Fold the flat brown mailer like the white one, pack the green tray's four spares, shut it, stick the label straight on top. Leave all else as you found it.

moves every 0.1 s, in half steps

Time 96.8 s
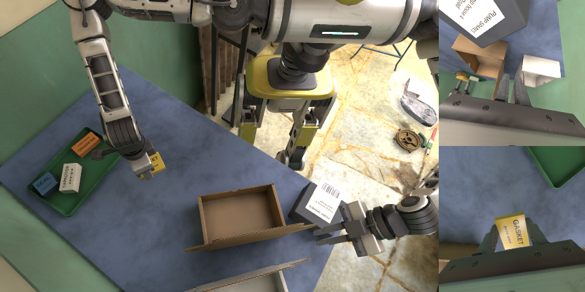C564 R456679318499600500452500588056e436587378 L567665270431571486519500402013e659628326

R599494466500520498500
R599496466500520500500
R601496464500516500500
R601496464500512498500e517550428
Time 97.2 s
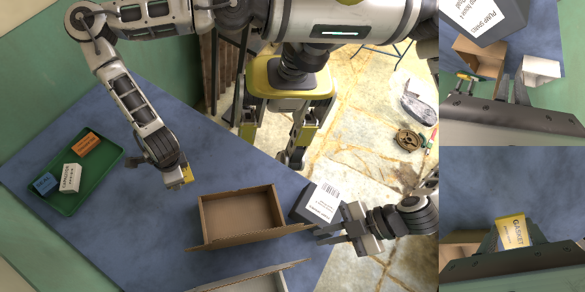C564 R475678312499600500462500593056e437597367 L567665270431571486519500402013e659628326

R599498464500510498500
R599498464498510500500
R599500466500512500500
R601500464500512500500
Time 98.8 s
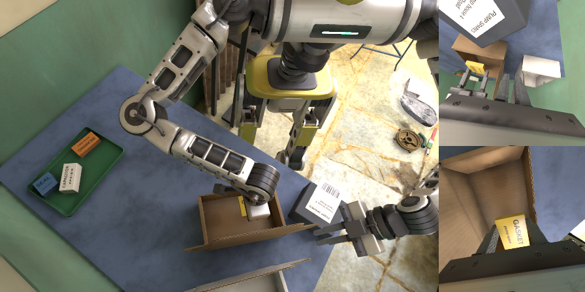C564 R528681293500600500481500598056e464621327 L567665270431571486519500402013e659628326

R502574500
R500580500
R500568500e509520505
R500546500
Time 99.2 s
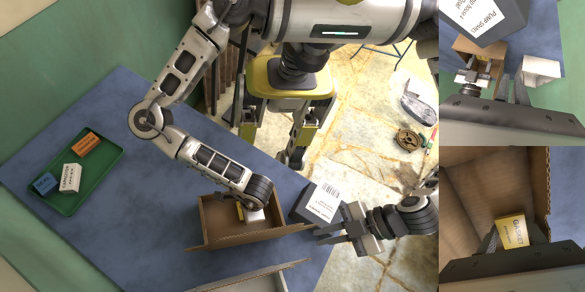C564 R528695293500600500481500598056e467626329 L567665270431571486519500402013e659628326

R500522500
R500508502500502500512
hold
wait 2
R500500500
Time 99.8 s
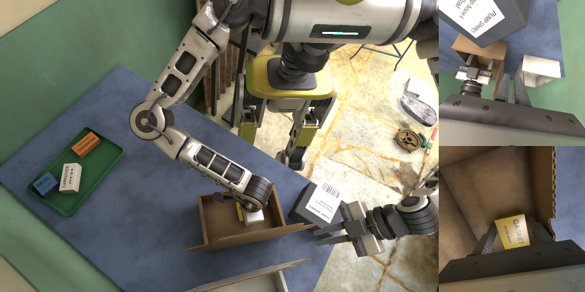C564 R528698293500600500482500598068e467627329 L567665270431571486519500402013e659628326

R500494500
R500460500
R500422498
R500404498
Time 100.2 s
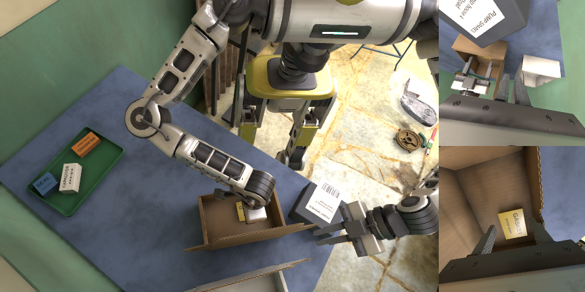C564 R528690293500600500482500598068e466625328 L567665270431571486519500402013e659628326

R494410503500498500500
R465442518500494500500e462464515
R431476534502490500487
R410492543502486500500
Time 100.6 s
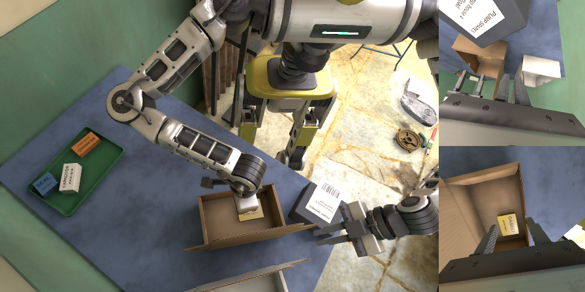C564 R518676298500600500476500597055e458617332 L567665270431571486519500402013e659628326

R403492546500484500500
R401492548500484500500
R401492548500486500500
R401492546500486500500
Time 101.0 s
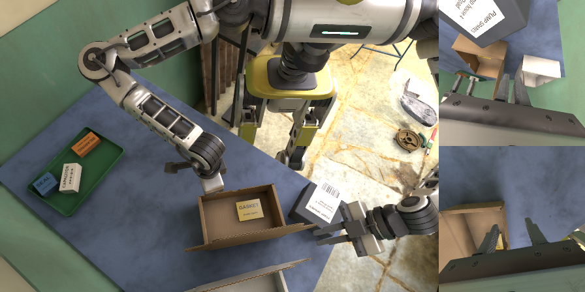C564 R497674308500600499465501594055e443608350 L567665270431571486519500402013e659628326

R401492546502484500500
R401492546502484500500
R401494546500484500500
R399496546500484500500
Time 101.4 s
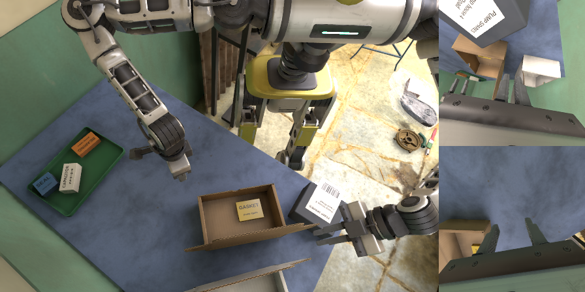C564 R476673318500600499454501589055e436594370 L567665270431571486519500402013e659628326

R398498544502484502500
R398502544502484502500
R400506542500484500500e506454561
R400508542500484500500
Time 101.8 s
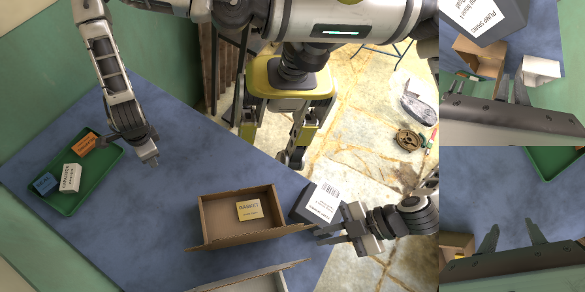C564 R454673327500600500444500583055e437581385 L567665270431571486519500402013e659628326

R398510538500484500500
R398516538500484500500
R399518536500484500500
R399520536500482502500
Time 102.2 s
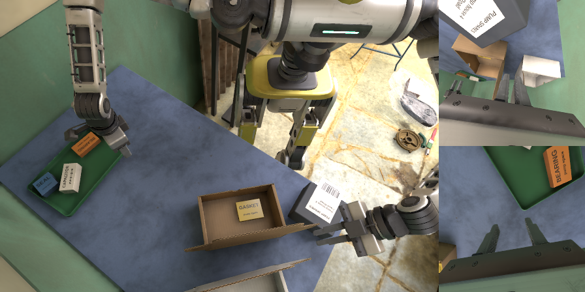C564 R432677335500600500435501576055e438576391 L567665270431571486519500402013e659627326

R397520535500482502500
R397520535500484500500
R399520534500484500500
R405520532502484500500
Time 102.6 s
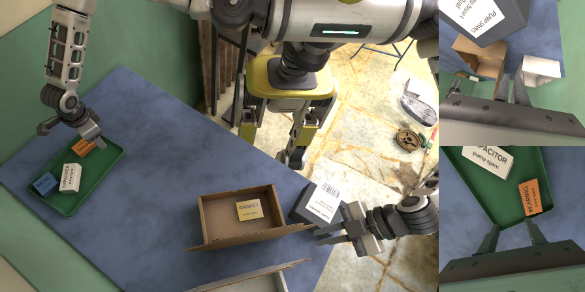C564 R410681343501600500427501568055e438578390 L567665270431571486519500402013e659627326

R412518529502484502500
R435514522500488502500
R460508513
R481504506500496500500
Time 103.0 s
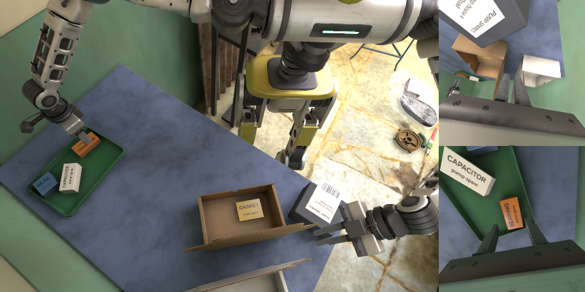C564 R398684347500600500422500563055e437583386 L567665270431571486519500402013e659627326

hold
R500500500
hold
hold
hold
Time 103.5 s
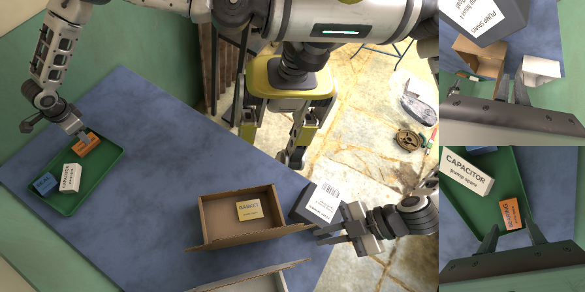C564 R397684347500600500421500562055e437583386 L567665270431571486519500402013e659627326

R500516500
R500534500500502502500
R500548500
R498552502500502500497
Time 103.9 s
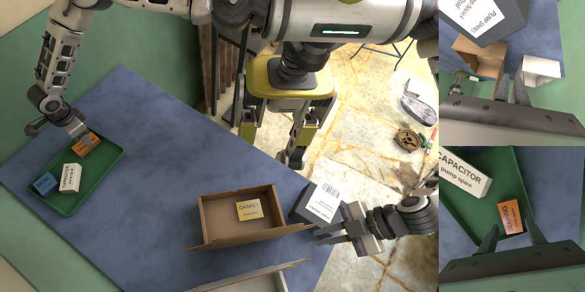C564 R397690347499600500422500563055e436586383 L567665270431571486519500402013e659627326

R500546500500500500496
R500536500
R500518500500500500497
R500506500
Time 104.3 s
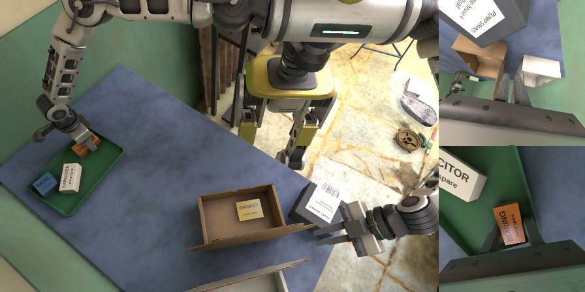C564 R397698347500600500422500563048e436590378 L567665270431571486519500402013e659627326

R500500500500500500497
hold
R500500500500500500497
hold
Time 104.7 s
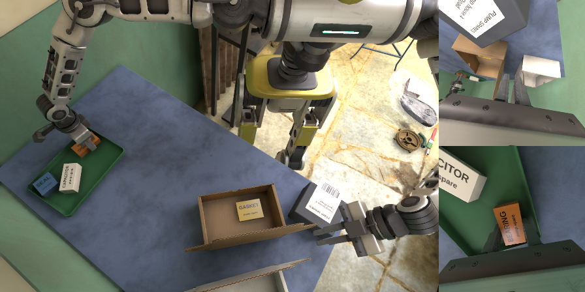C564 R397698347500600500422500563043e436590378 L567665270431571486519500402013e659627326

hold
R500498500
R500490500
R500464500
R506440497e503468541
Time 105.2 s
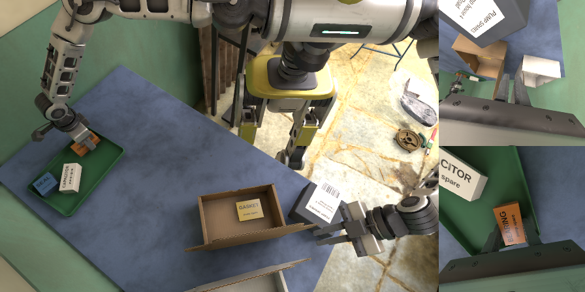C564 R397695347500600500422500563043e436588380 L567665270431571486519500402013e659627326

R528430487500504500500e506464551
R552434474500508500500
R573456461500510500500
R588482455500510500500
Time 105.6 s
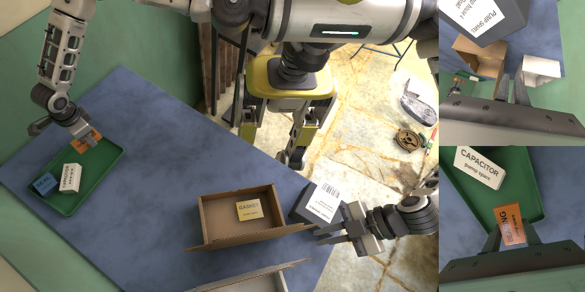C564 R407682342499600500425500566043e437581389 L567665270431571486519500402013e659628326

R595494452500512500500
R597496452500514498500
R597496452500514498500
R597496452500512500500
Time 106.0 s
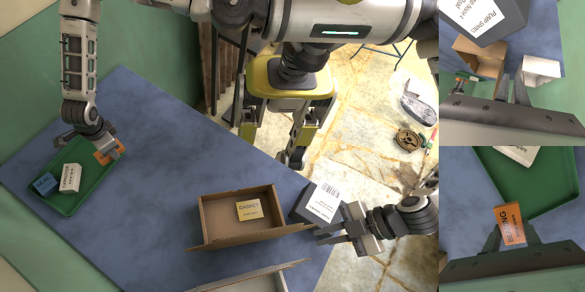C564 R428681331500600500431500573043e437581387 L567665270431571486519500402013e659628326

R595496452500512500500
R595496453500512498500
R595496453500514498500
R597494452500514500500
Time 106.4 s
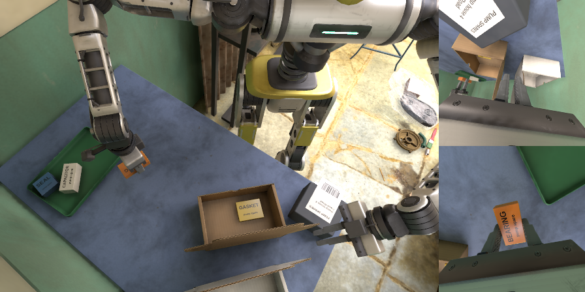C564 R446680322500600500437499578043e436586380 L567665270431571486519500402013e659628326

R597494452498512500500
R595496452498512500500
R595496453500512498500
R597494452500514498500
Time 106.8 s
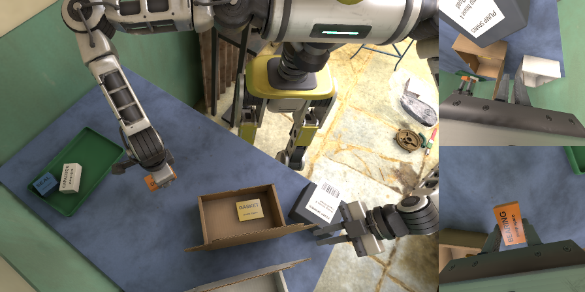C564 R469679311500600500445500584043e437595368 L567665270431571486519500402013e659628326

R597496454500514500500
R596496456500516500500e526544421
R597496454500524500500
R597496454500530500500
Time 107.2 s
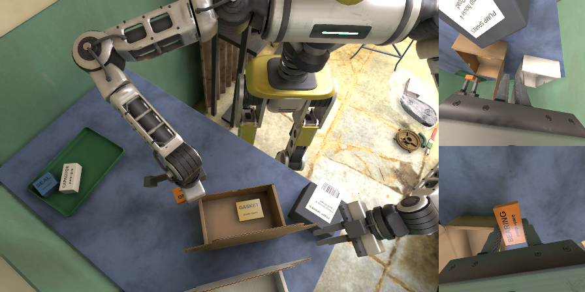C564 R490678301500600500457500590043e442605352 L567665270431571486519500402013e659628326

R594498457498532500500
R590498461498532500500
R570498469500524500500
R549498478500516500500
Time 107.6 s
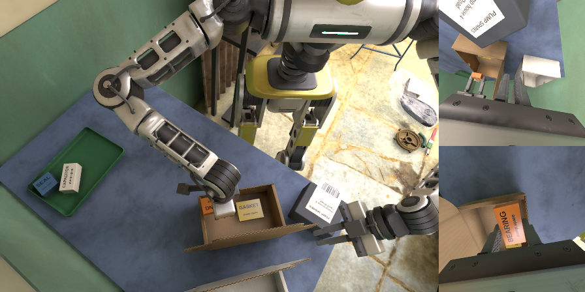C564 R508678292499600500478500597043e452614337 L567665270431571486519500402013e659628326

R523498491
hold
R500500500
hold
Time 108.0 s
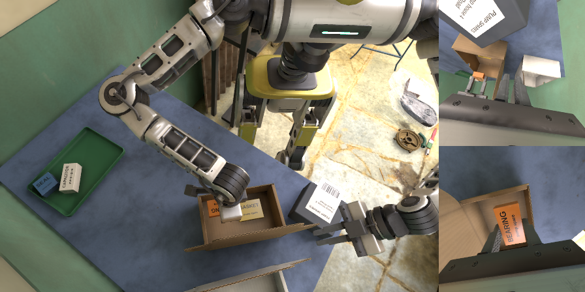C564 R512677291499600500481500598043e455615334 L567665270431571486519500402013e659628326

R500504500
R500526500500502498500
R500552500e506514501
R500572502500500500500e510522501
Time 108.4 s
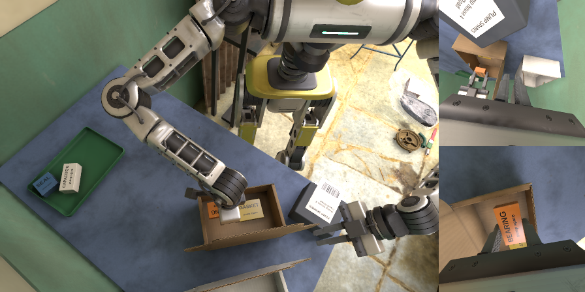C564 R511685291500600500482500598043e455616335 L567665270431571486519500402013e659628326

R500578500e514528500
R500568502e514526500
R500546500
R500524500
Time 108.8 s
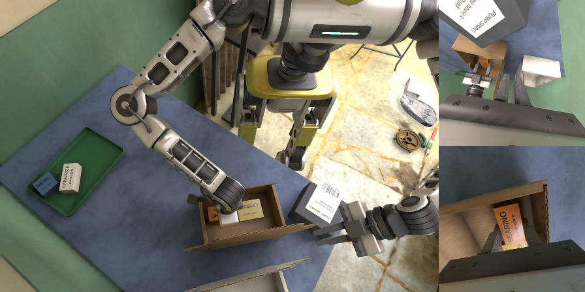C564 R511698291500600500482500598043e458622335 L567665270431571486519500402013e659628326

R500508500500500500509
hold
R500502500
hold
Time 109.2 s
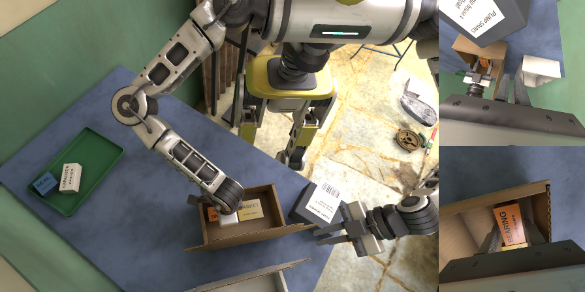C564 R512699291500600500482500598052e458622335 L567665270431571486519500402013e659628326

hold
hold
R500458500
R500418500
R500400500
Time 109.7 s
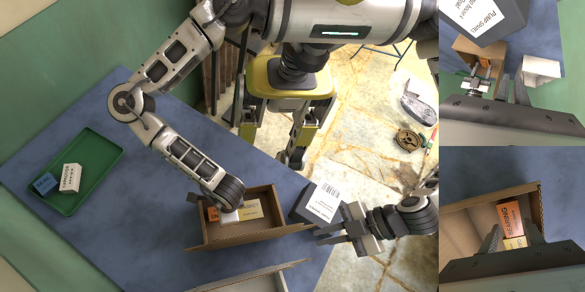C564 R512690291500600500481500598052e456619335 L567665270431571486519500402013e659628326

R494408501
R461442505500502502500
R426480511499502504540e461466539
R403500518499502504540e455464555
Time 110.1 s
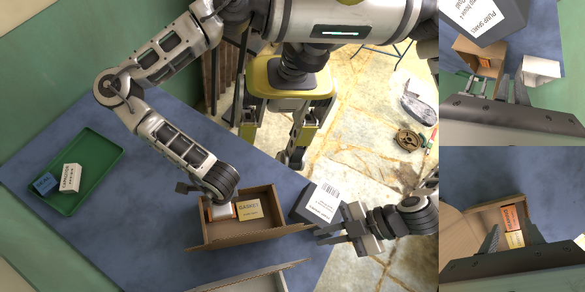C564 R504677292499600500482500598054e450612339 L567665270431571486519500402013e659628326

R395502519499502506540
R393502519499502506500
R391502516499502506500
R391500516501504506500
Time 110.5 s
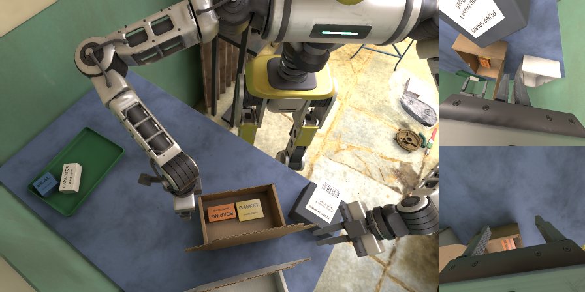C564 R481677296495600499484500599094e442605353 L567665270431571486519500402013e659628326

R393500519
R391500516499502506500
R391500516499502506500
R393500519499502506500
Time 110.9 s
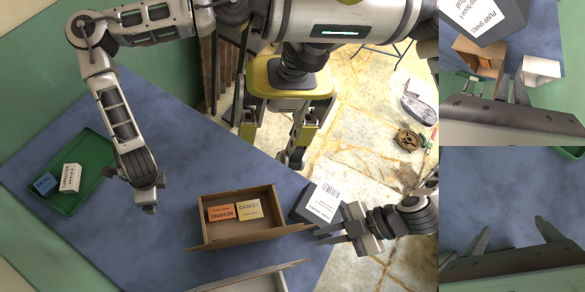C564 R457677300491600499486499599094e438598364 L567665270431571486519500402013e659628326

R393500519499504506500
R391502518499504506500
R391500516499502506500
R393500517499502506500
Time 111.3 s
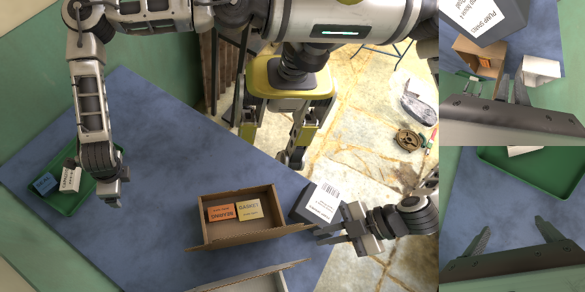C564 R434678304487599499488499599094e436593370 L567665270431571486519500402013e659628326

R393500517499502506500
R393500519499502506500
R393502521499502506500
R398504529499504506500
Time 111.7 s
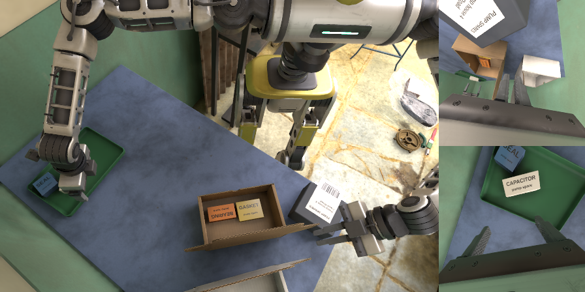C564 R410678308483599499490500599094e436592372 L567665270431571486519500402013e659628326

R405506536499504506500
R425506537499502506500
R450504530
R474502517
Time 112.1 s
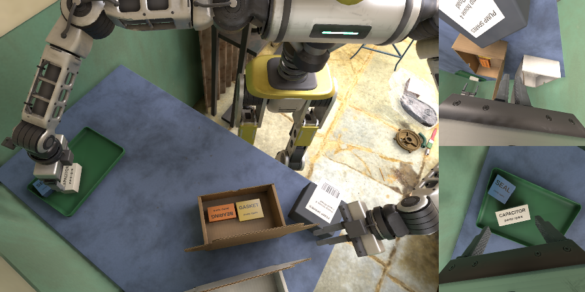C564 R394679315480598498491500600094e436592373 L567665270431571486519500402013e659628326

R491502507500500502500
hold
hold
R500516498500500500504
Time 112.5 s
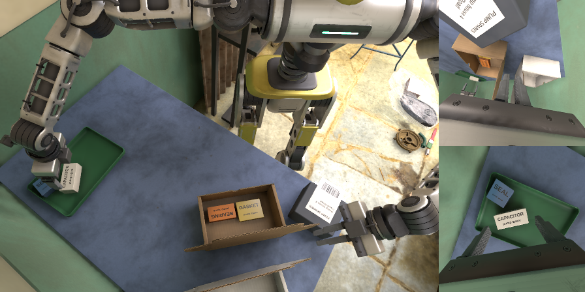C564 R393679316479598498491500600094e436592373 L567665270431571486519500402013e659628326

R501534496500498500500
R502548496
R500550498500498500497
R500546498
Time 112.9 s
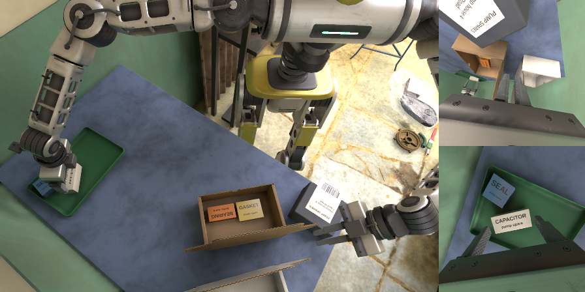C564 R393687316479598498490500600094e437597369 L567665270431571486519500402013e659628326

R500536498
R500520500500500500497
hold
R500498500500500500497
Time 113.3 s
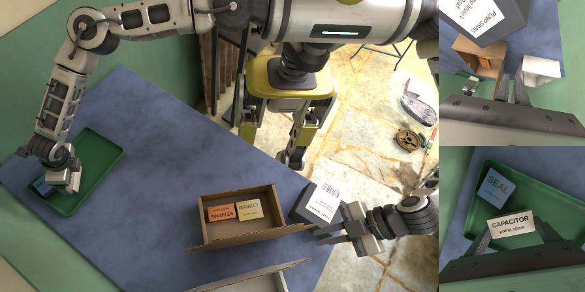C564 R393693316479598498490500599088e437600367 L567665270431571486519500402013e659628326

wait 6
R500498500
hold
hold
hold
R500498500
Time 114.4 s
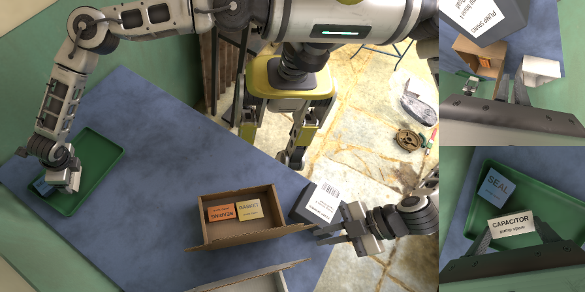C564 R393693316479598498490500599086e437599367 L567665270431571486519500402013e659628326

R500490500
R500464500
R504436497
R519422478
